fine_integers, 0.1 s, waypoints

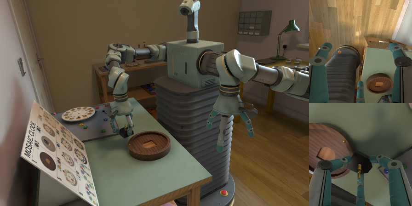R 493 107 875, 0 0 -100, 15 -99 0, 51, tips 0 -33 146, 29 16 146, -29 17 146. L 277 502 968, 0 0 -100, 86 51 0, 142, tips 0 82 147, 71 -41 147, -71 -41 147. Base. Camera 777 949 1368, -43 -81 -39, -87 49 -6
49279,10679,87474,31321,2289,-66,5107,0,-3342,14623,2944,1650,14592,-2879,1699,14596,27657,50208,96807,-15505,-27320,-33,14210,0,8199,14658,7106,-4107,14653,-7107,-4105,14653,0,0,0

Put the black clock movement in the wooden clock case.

46826,14025,87486,29779,9919,-78,3610,0,-1723,14122,1003,410,13793,-919,523,13817,27693,50242,96821,-15508,-27319,-32,14210,0,8201,14657,7107,-4108,14653,-7109,-4106,14652,17,9,-1
